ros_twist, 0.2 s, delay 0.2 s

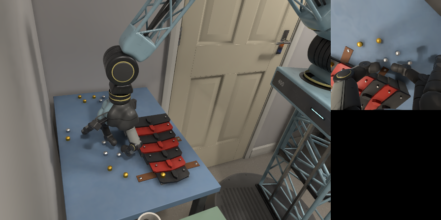R 758 94 38, 1 0 -100, 72 -69 0, 25, tips 0 -25 158, 30 125 157, 0 23 160, -30 123 159. Camera 743 665 555, -17 -83 -54, -99 13 11

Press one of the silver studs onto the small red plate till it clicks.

twist: {linear: {x: 0.002, y: 0.005, z: -0.033}, angular: {x: 0.00, y: 0.00, z: 0.00}}
gripper: {position: 0.022}
thumb: {thumb_x: 0.000, thumb_y: 0.011, thumb_z: -0.004}
index: {index_x: 0.000, index_y: -0.006, index_z: 0.006}
middle: {middle_x: 0.000, middle_y: -0.014, middle_z: -0.005}
ring: {ring_x: 0.000, ring_y: -0.005, ring_z: 0.005}
